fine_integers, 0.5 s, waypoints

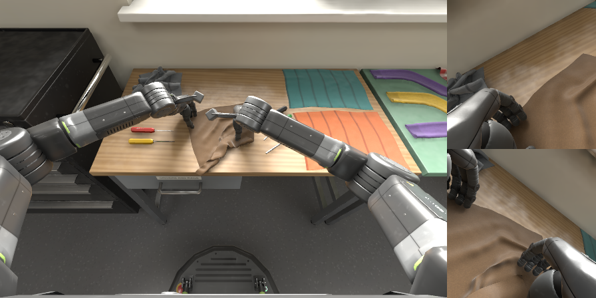R 546 -47 797, 3 5 -100, 100 -1 3, 52, tips 15 13 124, 21 80 125, 4 80 125, -13 80 122, -28 83 109. L 596 114 797, 1 -21 -98, -100 1 -1, 40, tips 15 -19 124, 21 -74 125, 4 -74 125, -12 -75 122, -27 -77 109. Base. Head 0 52. Camera 101 1 1337, 56 0 -83, 0 -100 0
54608,-4726,79724,-22168,-21988,-932,5184,1489,1324,12399,2122,8002,12518,397,8015,12523,-1284,8021,12153,-2763,8272,10907,59569,11399,79709,21018,-21193,2354,3967,1506,-1942,12432,2109,-7441,12534,395,-7376,12510,-1223,-7455,12152,-2747,-7715,10896,0,0,0,0,9066

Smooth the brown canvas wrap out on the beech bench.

53808,-4726,79724,-22110,-21947,-903,3695,1497,2039,12404,2119,7294,12520,400,7354,12523,-1282,7298,12157,-2767,7460,10908,59497,11264,79440,20934,-21214,2353,3986,1524,-1962,12432,2106,-7447,12532,388,-7436,12527,-1228,-7499,12187,-2740,-7700,10896,4,-3,-1,-22,9062
